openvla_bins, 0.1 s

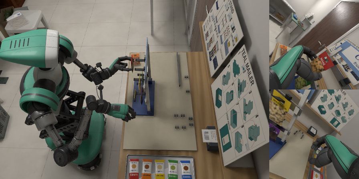R -35 140 1186, 33 55 77, 94 -15 -30, 30, tips 15 24 125, 23 69 125, 7 69 125, -10 40 66, -21 39 59. L -19 -153 1362, 100 3 -7, -6 83 -56, 51, tips 14 -6 124, 24 -72 126, 6 -72 125, -10 -43 56, -22 -42 51. Base. Camera 2079, -7 -57 -82

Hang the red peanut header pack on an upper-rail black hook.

128 128 128 128 128 128 79 128 128 128 128 128 128 128 128 128 128 128 128 128 128 128 129 128 127 128 127 128 97 128 128 128 128 128 128 128 128 128 128 128 128 128 128 128 128 128 128
